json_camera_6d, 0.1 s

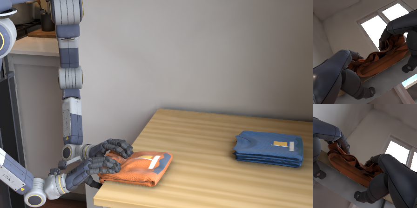R -135 223 1420, 94 29 17, 33 -89 -32, 63, tips 15 8 124, 21 87 126, 4 85 125, -13 86 122, -28 87 109. L -111 195 1502, 78 51 -38, -28 81 52, 62, tips 15 -9 124, 21 -85 125, 4 -86 125, -13 -85 122, -27 -86 109. Base. Camera 707, -1 -93 -36
{"right": {"position": [-0.135, 0.223, 1.420], "rotation": [-0.062, -0.354, 0.933, 0.333, -0.889, -0.315], "gripper": 0.063, "thumb": [0.015, 0.008, 0.124], "index": [0.021, 0.087, 0.126], "middle": [0.004, 0.085, 0.125], "ring": [-0.013, 0.086, 0.122], "little": [-0.028, 0.087, 0.109]}, "left": {"position": [-0.111, 0.195, 1.502], "rotation": [-0.566, 0.298, -0.769, -0.276, 0.810, 0.517], "gripper": 0.062, "thumb": [0.015, -0.009, 0.124], "index": [0.021, -0.085, 0.125], "middle": [0.004, -0.086, 0.125], "ring": [-0.013, -0.085, 0.122], "little": [-0.027, -0.086, 0.109]}, "base": [0.000, 0.000, 0.000]}

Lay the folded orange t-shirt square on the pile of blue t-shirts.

{"right": {"position": [-0.137, 0.226, 1.415], "rotation": [-0.062, -0.355, 0.933, 0.336, -0.888, -0.315], "gripper": 0.058, "thumb": [0.015, 0.014, 0.124], "index": [0.021, 0.085, 0.126], "middle": [0.004, 0.083, 0.125], "ring": [-0.013, 0.081, 0.122], "little": [-0.028, 0.084, 0.109]}, "left": {"position": [-0.111, 0.194, 1.504], "rotation": [-0.566, 0.304, -0.767, -0.270, 0.810, 0.521], "gripper": 0.054, "thumb": [0.015, -0.016, 0.124], "index": [0.021, -0.081, 0.125], "middle": [0.004, -0.083, 0.125], "ring": [-0.013, -0.080, 0.122], "little": [-0.027, -0.082, 0.109]}, "base": [0.000, 0.000, 0.000]}
